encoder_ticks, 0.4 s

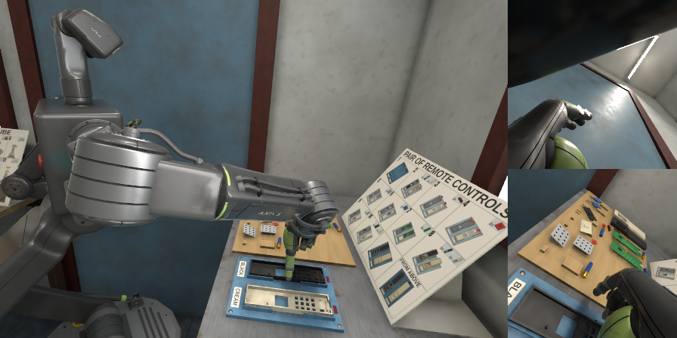R joints 25 104 -42 96 137 -54 -66, 362 -479 47, -2 2 -100, 69 72 0, 61, tips 15 -6 124, 15 96 126, 6 43 74, -10 40 66, -22 40 59. L joints -45 16 -17 138 6 66 -5, 217 147 203, 84 -24 49, 44 -24 -86, 96, tips 15 12 123, 21 -106 124, 4 -106 125, -13 -107 122, -28 -104 102. Torso joints 300. Base. Camera -19 -822 435, 57 75 -33, 81 -58 8
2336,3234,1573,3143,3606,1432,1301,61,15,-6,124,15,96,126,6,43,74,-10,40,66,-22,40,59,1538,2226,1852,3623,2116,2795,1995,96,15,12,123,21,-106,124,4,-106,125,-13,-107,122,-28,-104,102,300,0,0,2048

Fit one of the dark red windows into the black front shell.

2167,3196,1802,3255,3327,1570,1795,33,16,14,110,16,77,107,6,43,74,-10,40,66,-21,39,59,1538,2226,1852,3623,2116,2795,1994,96,15,12,123,21,-106,124,4,-106,125,-13,-107,122,-28,-104,102,300,0,0,2048
